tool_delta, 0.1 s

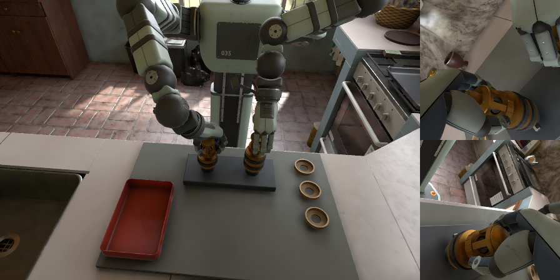R 0 497 490, 1 100 -1, 83 0 56, 34, tips 13 16 105, 18 64 105, 3 62 105, -10 58 102. L 129 471 485, 0 100 0, 9 -1 100, 34, tips 12 -18 104, 18 -66 105, 3 -65 105, -10 -59 103. Base. Camera 610, 1 69 73, 100 -1 0

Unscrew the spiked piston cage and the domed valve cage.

R501500500500501490487t499500500i500500500m500500500r500500500 L501501499501501489487t500500500r500500500 B500500500
